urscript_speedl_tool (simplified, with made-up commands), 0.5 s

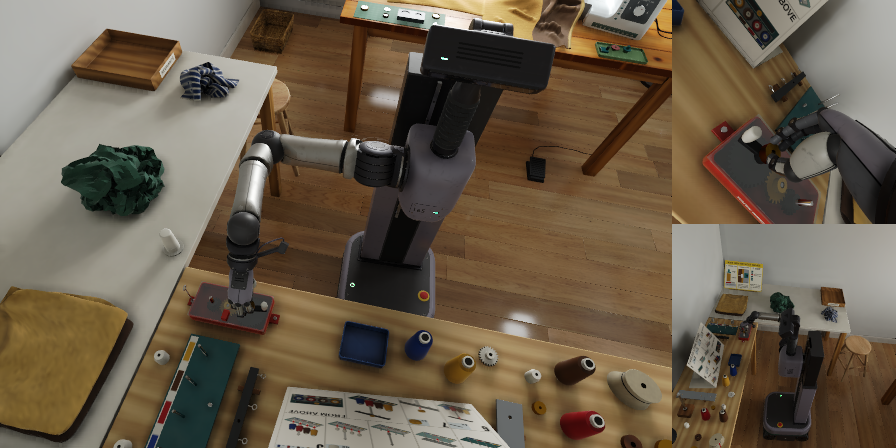R -155 885 351, 0 100 0, -12 0 -99, 12, tips 12 28 103, 21 52 106, 5 53 106, -9 34 55. Base. Camera 1728, 5 83 55, 100 -6 0

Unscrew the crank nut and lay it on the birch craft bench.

speedl(in_tool([-0.002, 0.001, -0.011, -0.02, 0.01, -0.84]), a=5)
rq_move(255)
set_thumb([0.000, 0.013, -0.004])
set_index([-0.001, 0.000, -0.003])
set_middle([0.000, -0.007, -0.003])
set_ring([0.000, 0.000, -0.008])
set_base([0.000, 0.000, 0.000])
